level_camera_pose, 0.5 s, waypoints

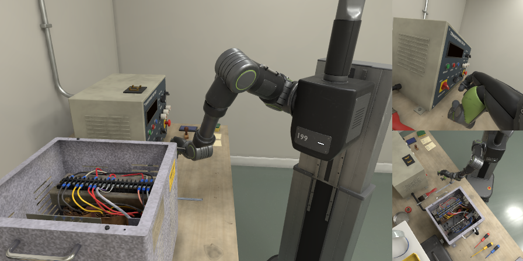R -99 509 949, -56 78 28, -2 -35 94, 16, tips 19 29 97, 20 72 98, 6 50 71, -12 46 64, -26 44 59. Camera 673, 1 39 92, 100 -1 0
R475627487444578528498465594016t500500500i500500500m500500500r500500500l500500500

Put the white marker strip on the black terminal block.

R481660471461592494513512598016t500499500
